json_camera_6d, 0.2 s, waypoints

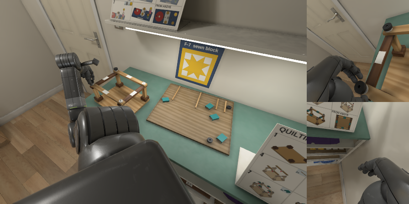R 432 487 103, -24 73 64, 92 -4 39, 96, tips 15 -12 123, 21 106 124, 4 106 125, -13 107 122, -28 104 102. L -371 -125 741, -1 64 77, 24 75 -62, 33, tips 15 -23 124, 24 -71 125, 6 -71 125, -10 -40 62, -21 -39 56. Base. Head 62 46. Camera 617, 0 -70 -72
{"right": {"position": [0.432, 0.487, 0.103], "rotation": [-0.314, -0.682, 0.661, 0.918, -0.041, 0.394], "gripper": 0.096, "thumb": [0.015, -0.012, 0.123], "index": [0.021, 0.106, 0.124], "middle": [0.004, 0.106, 0.125], "ring": [-0.013, 0.107, 0.122], "little": [-0.028, 0.104, 0.102]}, "left": {"position": [-0.371, -0.125, 0.741], "rotation": [0.971, -0.176, 0.164, 0.240, 0.745, -0.622], "gripper": 0.033, "thumb": [0.015, -0.023, 0.124], "index": [0.024, -0.071, 0.125], "middle": [0.006, -0.071, 0.125], "ring": [-0.010, -0.040, 0.062], "little": [-0.021, -0.039, 0.056]}, "base": [0.000, 0.000, 0.000], "head": [1.082, 0.800]}

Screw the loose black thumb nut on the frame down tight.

{"right": {"position": [0.432, 0.487, 0.103], "rotation": [-0.314, -0.682, 0.660, 0.918, -0.041, 0.394], "gripper": 0.096, "thumb": [0.015, -0.012, 0.123], "index": [0.021, 0.106, 0.124], "middle": [0.004, 0.106, 0.125], "ring": [-0.013, 0.107, 0.122], "little": [-0.028, 0.104, 0.102]}, "left": {"position": [-0.371, -0.126, 0.742], "rotation": [0.735, -0.491, 0.468, 0.677, 0.575, -0.460], "gripper": 0.033, "thumb": [0.015, -0.023, 0.124], "index": [0.024, -0.071, 0.126], "middle": [0.006, -0.071, 0.125], "ring": [-0.010, -0.040, 0.064], "little": [-0.021, -0.039, 0.059]}, "base": [0.000, 0.000, 0.000], "head": [1.082, 0.800]}
